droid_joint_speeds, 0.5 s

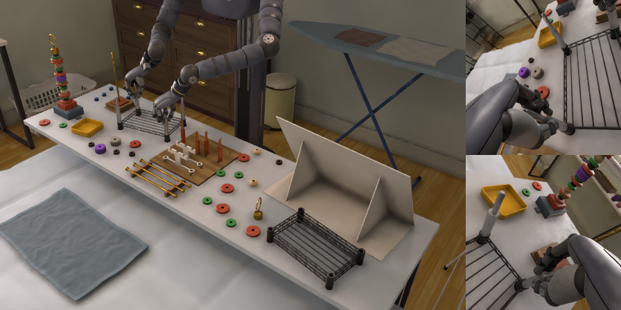R joints 31 7 -46 81 -11 -104 93, 552 -120 98, 0 0 -100, 55 -83 0, 7, tips 17 36 124, 23 55 124, 6 62 125, -10 43 56, -22 41 51. L joints 52 31 -69 69 72 -43 -20, 623 131 98, 0 0 -100, -66 75 0, 6, tips 25 -38 123, 24 -61 126, 6 -57 124, -10 -43 56, -22 -42 51. Torso joints 816. Base. Camera 1665 1278 982, -65 -51 -57, -62 79 0

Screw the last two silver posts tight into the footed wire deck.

[-0.06, 0.26, -0.11, 0.28, 0.17, 0.31, -0.40, 0.83, 0.003, -0.019, 0.003, 0.000, 0.008, 0.000, 0.002, 0.018, 0.003, 0.000, 0.000, 0.000, 0.000, 0.000, 0.000, -0.16, -0.01, 0.14, 0.26, -0.85, -0.10, 1.11, 0.84, 0.015, 0.012, 0.000, 0.002, -0.018, 0.001, -0.002, -0.004, -0.002, 0.000, 0.000, 0.000, 0.000, 0.000, 0.000, 0.001, 0.000, 0.000, 0.000]
